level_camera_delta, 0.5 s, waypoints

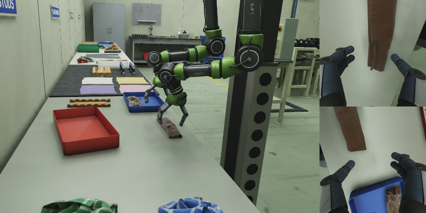R -4 408 1439, -20 91 -37, -96 -26 -12, 84, tips 0 -51 146, 12 50 147, -12 50 147. L 70 440 1235, -19 98 2, 97 18 19, 85, tips 0 52 145, 12 -50 146, -12 -50 146. Base. Camera 1316, 1 29 96, 100 -4 0

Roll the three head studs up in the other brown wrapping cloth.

R499501505500501498501t500500500i500500500m500500500 L506538504498493480499t500500500i500500500m500500500 B500500500
